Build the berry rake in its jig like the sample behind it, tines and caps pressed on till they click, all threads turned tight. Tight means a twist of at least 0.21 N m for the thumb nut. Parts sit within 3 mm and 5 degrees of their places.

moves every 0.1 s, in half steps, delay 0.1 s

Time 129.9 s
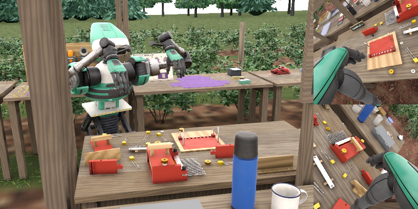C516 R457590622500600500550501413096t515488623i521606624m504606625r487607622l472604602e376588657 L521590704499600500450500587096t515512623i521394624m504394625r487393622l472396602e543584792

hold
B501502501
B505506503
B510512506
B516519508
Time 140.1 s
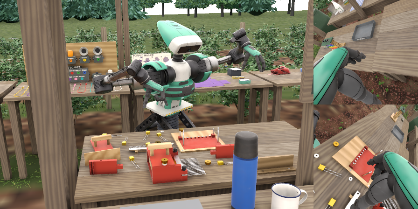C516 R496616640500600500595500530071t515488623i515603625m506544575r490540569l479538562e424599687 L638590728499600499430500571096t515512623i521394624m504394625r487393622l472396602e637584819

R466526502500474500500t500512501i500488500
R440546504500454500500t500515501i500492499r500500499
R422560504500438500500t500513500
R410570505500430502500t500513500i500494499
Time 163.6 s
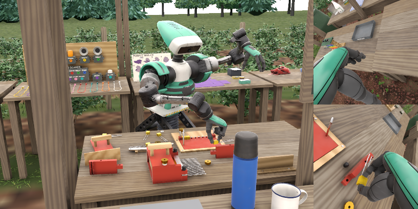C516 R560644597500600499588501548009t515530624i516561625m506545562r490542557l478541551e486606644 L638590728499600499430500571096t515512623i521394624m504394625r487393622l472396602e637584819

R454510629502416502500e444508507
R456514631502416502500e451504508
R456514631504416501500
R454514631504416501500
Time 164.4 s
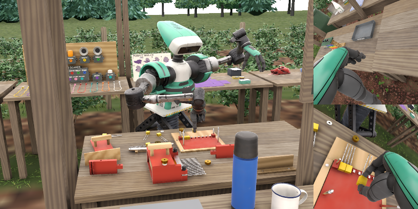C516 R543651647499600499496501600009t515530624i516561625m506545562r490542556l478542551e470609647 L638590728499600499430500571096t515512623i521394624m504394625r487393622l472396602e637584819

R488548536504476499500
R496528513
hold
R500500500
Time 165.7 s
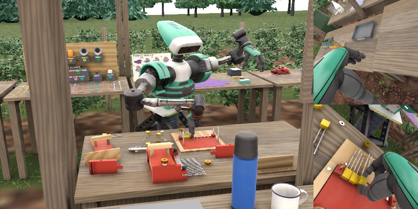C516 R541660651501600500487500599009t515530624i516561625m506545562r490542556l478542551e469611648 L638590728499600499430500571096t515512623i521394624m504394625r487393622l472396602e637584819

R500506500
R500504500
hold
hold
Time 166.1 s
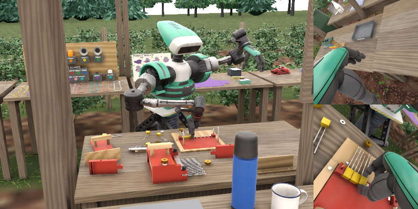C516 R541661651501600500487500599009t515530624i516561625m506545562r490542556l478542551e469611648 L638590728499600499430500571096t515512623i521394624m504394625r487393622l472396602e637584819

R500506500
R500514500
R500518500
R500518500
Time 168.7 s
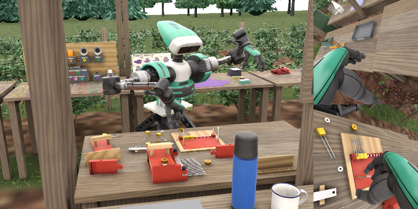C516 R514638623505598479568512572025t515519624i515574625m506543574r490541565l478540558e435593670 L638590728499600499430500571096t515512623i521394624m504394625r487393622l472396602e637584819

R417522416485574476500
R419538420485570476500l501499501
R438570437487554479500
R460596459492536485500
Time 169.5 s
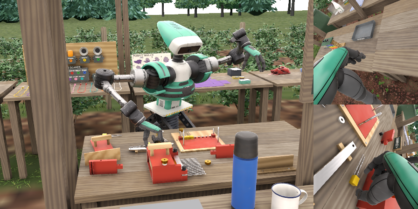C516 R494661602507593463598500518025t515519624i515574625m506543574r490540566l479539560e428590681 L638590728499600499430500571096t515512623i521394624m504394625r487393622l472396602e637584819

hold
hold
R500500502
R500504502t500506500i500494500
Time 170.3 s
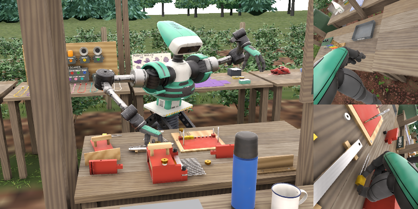C516 R494664603507593463598500518009t515530625i515564626m506543574r490540566l479539560e428591680 L638590728499600499430500571096t515512623i521394624m504394625r487393622l472396602e637584819

Rt502511497i502487496m500500497r500500497l500500498
Rt503518494i503481493
Rt503518494i503481493m500500497r500500497l501500497
Rt502520493i503480493m500500497r500500497l501501497
Rm500500497r500500497
Rm500500497r500500497l500500498
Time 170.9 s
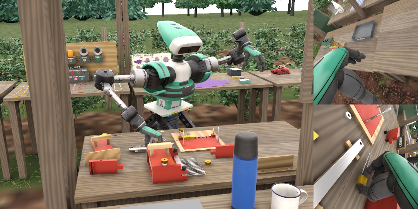C516 R494665603507593463598500518007t515531624i515562625m506544570r490540562l479539556e428591680 L638590728499600499430500571096t515512623i521394624m504394625r487393622l472396602e637584819

Rt503519494m500500497r500500497l500500498
hold
Rm500500497r500501497l500501498
hold
R500496500m500500497l500501498
R500472500m500501498r499501499
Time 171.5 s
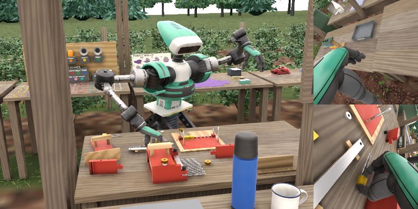C516 R494664603507593463598500518007t515531624i515562625m507544565r490541558l479540552e428591680 L638590728499600499430500571096t515512623i521394624m504394625r487393622l472396602e637584819

R500438502
R504400503500496500500
R512382513502488502500m500500499r500501499l500501499
R537396536507468505500
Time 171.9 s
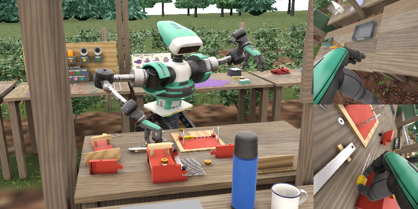C516 R494651603507593463598500520008t515531624i515562625m507545563r490542557l478541551e427588683 L638590728499600499430500571096t515512623i521394624m504394625r487393622l472396602e637584819

R564426560511444507500
R582462576511428507500
R587484582511424505500
R587498584508424503500
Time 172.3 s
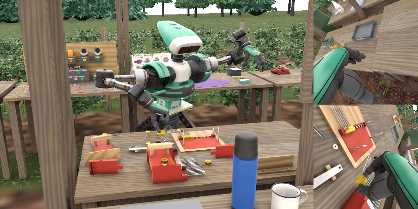C516 R507638616515595473583502555008t515531624i515562625m507545562r490542556l478542551e431591675 L638590728499600499430500571096t515512623i521394624m504394625r487393622l472396602e637584819

R587504584508422501500
R587506582506422497500
R589510581503424494500
R587516582501424490500
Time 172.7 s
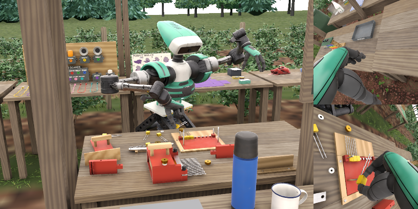C516 R525638633526596488544499590008t515531624i515562625m507545562r490542556l478542551e442597663 L638590728499600499430500571096t515512623i521394624m504394625r487393622l472396602e637584819

R585526582498426488500
R578550573496432486500
R566574562496444488500e560532464
R539584537497466492500e540520479
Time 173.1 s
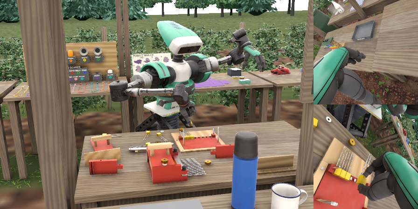C516 R542646648536593502496499600008t515531624i515562625m507545562r490542556l478542551e455604653 L638590728499600499430500571096t515512623i521394624m504394625r487393622l472396602e637584819

R514572514e513516494
R500542502e502506500
R498516500e500500500
Re500498500
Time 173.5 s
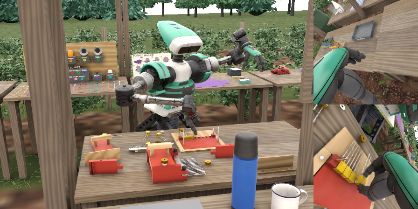C516 R545658652538593505486500599008t515531624i515562625m507545562r490542556l478542551e457605652 L638590728499600499430500571096t515512623i521394624m504394625r487393622l472396602e637584819

hold
hold
hold
R500502500502498498500
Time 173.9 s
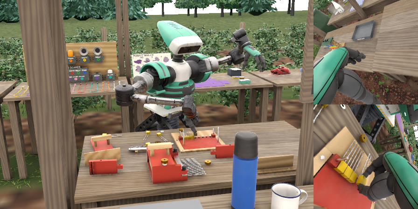C516 R545658652538593505486500599008t515531624i515562625m507545562r490542556l478542551e457605652 L638590728499600499430500571096t515512623i521394624m504394625r487393622l472396602e637584819

R502504500502496498500
R502506500
R500510500
R498510500
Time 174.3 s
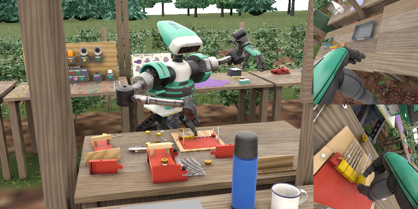C516 R546659652538592506484500599008t515531624i515562625m507545562r490542556l478542551e458606652 L638590728499600499430500571096t515512623i521394624m504394625r487393622l472396602e637584819

R498510500
R498508500
R500508500
R500506500
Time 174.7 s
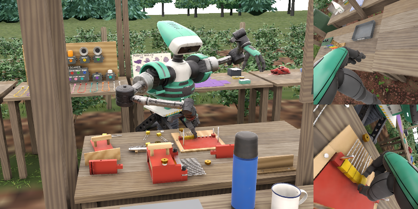C516 R545661652538592506484500599008t515531624i515562625m507545562r490542556l478542551e458606652 L638590728499600499430500571096t515512623i521394624m504394625r487393622l472396602e637584819

R500504500
hold
hold
R500500500
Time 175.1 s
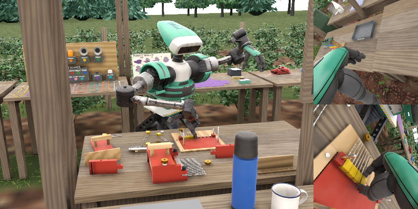C516 R545662652538592506485500599008t516531624i515562625m507545562r490542556l478542551e458607652 L638590728499600499430500571096t515512623i521394624m504394625r487393622l472396602e637584819

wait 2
Rt501510497i502490497
Rt500499500i500499500
Ri500501500
R500496500t500499500i500502500
R500492500t500499500i500502500
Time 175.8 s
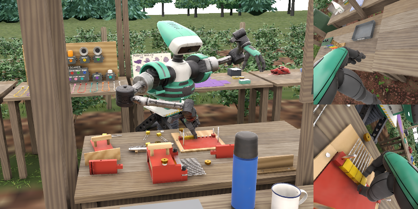C516 R545662652538592506484500599011t515529624i515564626m507545562r490542556l478542551e458607652 L638590728499600499430500571096t515512623i521394624m504394625r487393622l472396602e637584819

R500486500t500498500i500502500
R498482500t500495500i500504500m500499504r500500503l500499503
R500484500t500496500m500499506r500499504
R501490496m500501507r500497504l501498506
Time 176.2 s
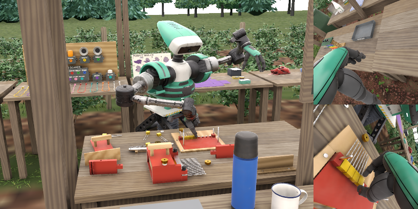C516 R545659651538592506485500599015t515526624i515567626m507544564r490542557l478541552e458606652 L638590728499600499430500571096t515512623i521394624m504394625r487393622l472396602e637584819

R503496490m500500506r500499505l500499503
Rm500500502
Rm500500502r500500504l501499503
Rm500500502r500500502
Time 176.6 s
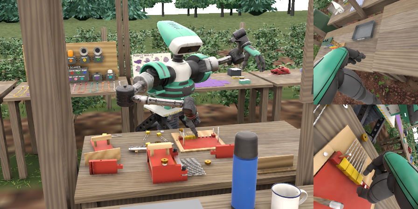C516 R546658650538592506485500599017t515524624i515569626m507544571r490541563l478540556e458606652 L638590728499600499430500571096t515512623i521394624m504394625r487393622l472396602e637584819

Rr500500502
Rm499500502r500500502l500500502
Rm499500502
Rt500505500i500494500
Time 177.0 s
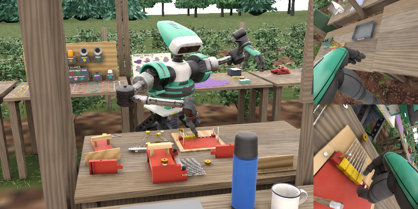C516 R546658650538592506484500599017t515524624i515569626m506544573r490540566l479539560e458606652 L638590728499600499430500571096t515512623i521394624m504394625r487393622l472396602e637584819

Rm500500501
Rt500505500i500494500
Rt500504500i500494500
Rt499504500i500494500
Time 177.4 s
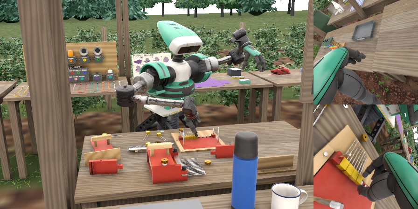C516 R546658650538592506484500599008t515530624i516562626m506544574r490540566l479539560e458606652 L638590728499600499430500571096t515512623i521394624m504394625r487393622l472396602e637584819

Rt500504500i501494500
Rt500504500
Rt500504500
Rt500504500
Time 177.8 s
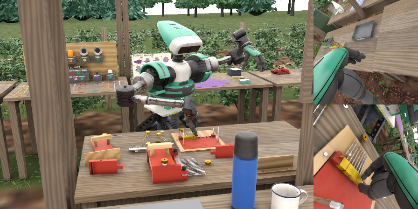C516 R546658650538592506485500599001t515535624i516557626m506544574r490540566l479539560e458606652 L638590728499600499430500571096t515512623i521394624m504394625r487393622l472396602e637584819

Rt501507498i501491497m500500499r500500499l500500499
Rt500502500i500499500m500500501l501500500
Rm500500501
Ri499504501m500500501
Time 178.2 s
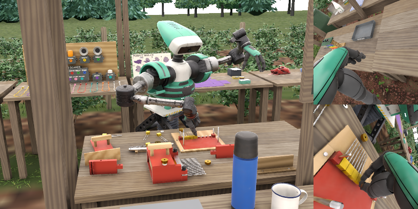C516 R546658650538592506485500599000t515538624i517554625m506544575r490540566l479539560e458606652 L638590728499600499430500571096t515512623i521394624m504394625r487393622l472396602e637584819

R500500500
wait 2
R500502500
hold
R500506500
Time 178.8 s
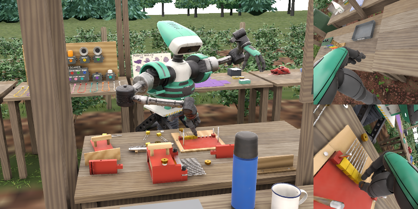C516 R546659650538592506484500599000t515538624i516556626m506544575r490540566l479539560e458606652 L638590728499600499430500571096t515512623i521394624m504394625r487393622l472396602e637584819

R498512500
R498516500
R500522500
R500524498
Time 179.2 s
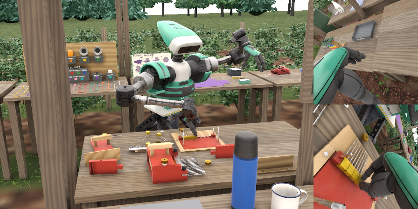C516 R546659651539592507484500599000t515538624i516554625m506544575r490540566l479539560e458606652 L638590729499600499430500571096t515512623i521394624m504394625r487393622l472396602e637584819

R499526496
Ri500504501
hold
Ri499505502
hold
Ri499505502
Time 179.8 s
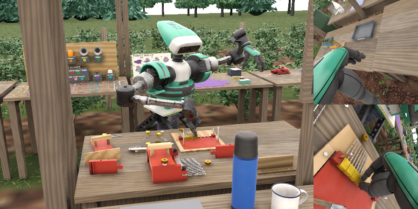C516 R546659651539592507484499599000t515538624i516553625m506544575r490540566l479539560e458607652 L638590729499600499430500571096t515512623i521394624m504394625r487393622l472396602e637584819

R499520496t500497500i499509502
R500488498t500492500i498516501
R500454500500500500500t500486500i498524500
R500428502t500485500i499523499
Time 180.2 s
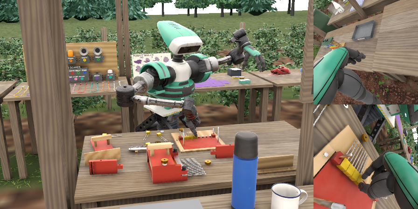C516 R546656650539592507484499599010t515531624i515567626m506544575r490540566l479539560e458606652 L638590728499600500430500571096t515512623i521394624m504394625r487393622l472396602e637584819

R499432504i500509499
R499458504i500499500
hold
hold
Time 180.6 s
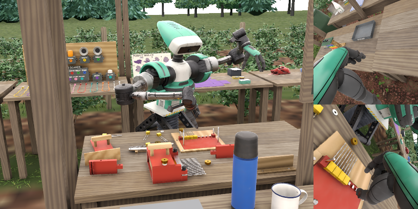C516 R546647651539592507484499599024t515520624i515575625m506544575r490540566l479539560e458604652 L638590728499600499430500571096t515512623i521394624m504394625r487393622l472396602e637584819

R502500498i500498500
hold
R500482500
R498452502
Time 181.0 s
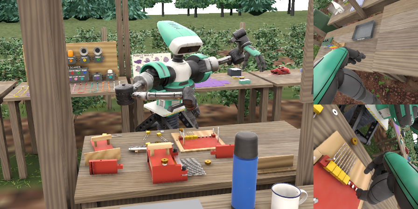C516 R546646651539592507484499599024t515520624i515574625m506544575r490540566l479539560e458604652 L638590728499600499430500571096t515512623i521394624m504394625r487393622l472396602e637584819

R498414500
R498382500
R500376500e519476490
R500394502
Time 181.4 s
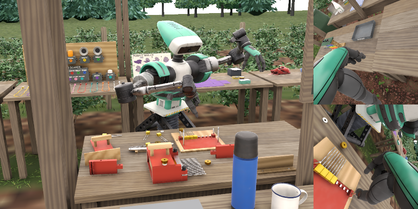C516 R546625651540592507485499599024t515520624i515574625m506544575r490540566l479539560e460601650 L638590728499600499430500571096t515512623i521394624m504394625r487393622l472396602e637584819

R500432502
R500468500
hold
hold
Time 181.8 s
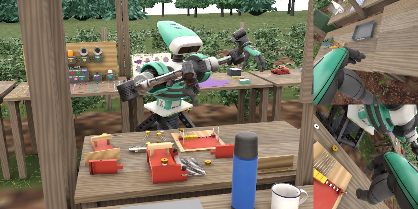C516 R546616651539592507484499599024t515520624i515574625m506544575r490540566l479539560e462599649 L638590728499600499430500571096t515512623i521394624m504394625r487393622l472396602e637584819

hold
R498502498500502500500
R487502494501508504500
R470502486501522510500
R449502476504538516500
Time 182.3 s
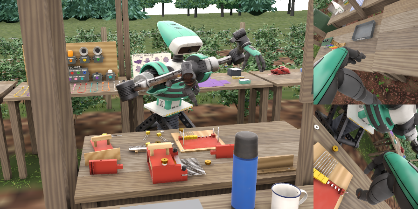C516 R543617649537593505491498600024t515520624i515574625m506544575r490540566l479539560e460599650 L638590728499600499430500571096t515512623i521394624m504394625r487393622l472396602e637584819

R427502469505554522500
R411500469507564525500
R399498471510572527500
R396498477510576527500
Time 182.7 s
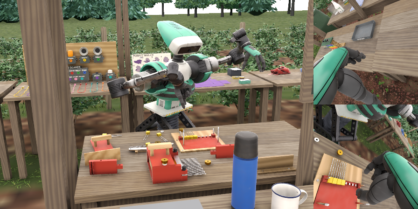C516 R526617643522598497533495594024t515520624i515574625m506544575r490540566l479539560e444596660 L638590728499600499430500571096t515512623i521394624m504394625r487393622l472396602e637584819

R399496485510574527500
R410494493511568525500
R425492498510558519500
R445494499508544513500
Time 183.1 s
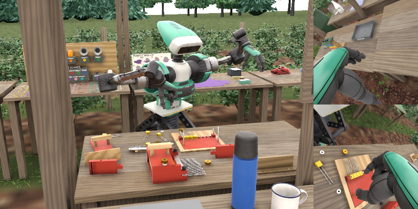C516 R506616641503600499576498565024t515520624i515574625m506544575r490540566l479539560e431592675 L638590728499600499430500571096t515512623i521394624m504394625r487393622l472396602e637584819

R466496500503528510500
R484498502503512506500
R496500501
R500500500500500500500
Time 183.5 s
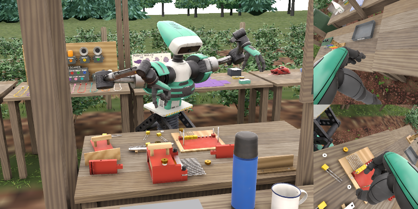C516 R502616641500600500581500559024t515520624i515574625m506544575r490540566l479539560e429591679 L638590728499600499430500571096t515512623i521394624m504394625r487393622l472396602e637584819

hold
hold
R500502500500508500500t500499500i500501500
R498506498500516500500
